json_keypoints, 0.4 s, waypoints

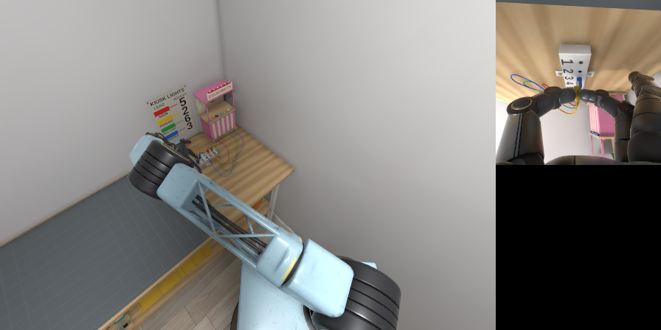R 737 544 68, 45 -40 -80, 69 72 3, 3, tips 0 -16 159, 30 94 176, 0 11 161, -30 94 176. Camera 14 209 968, 60 4 -80, 7 -100 0
{"arm": {"points": [682.4, 592.4, 163.5, 728.5, 535.9, 67.5, 744.7, 552.8, 68.2], "thumb": [0.0, -16.0, 159.2], "index": [30.3, 94.4, 176.4], "middle": [0.0, 10.8, 161.4], "ring": [-30.3, 94.5, 175.9]}}

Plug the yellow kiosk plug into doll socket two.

{"arm": {"points": [678.3, 603.7, 135.4, 735.4, 538.5, 51.8, 749.2, 553.0, 52.3], "thumb": [0.0, -3.0, 151.2], "index": [30.3, 94.2, 176.3], "middle": [0.0, -10.2, 148.4], "ring": [-30.3, 94.5, 175.7]}}
